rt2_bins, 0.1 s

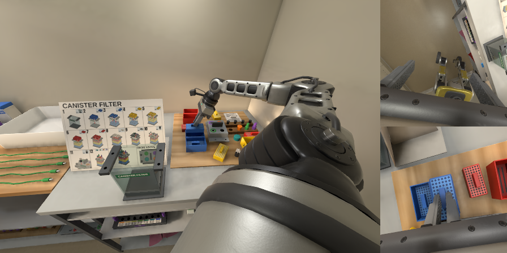R 373 -509 124, 34 27 -90, 62 -78 0, 11. L 361 178 417, 0 0 -100, 0 -100 0, 110. Base. Head -54 38. Camera 91 -70 505, 46 -64 -61, -81 -59 0

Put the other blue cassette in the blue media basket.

0 128 128 127 128 128 128 255 128 128 128 128 128 128 0 128 128 128 128 128
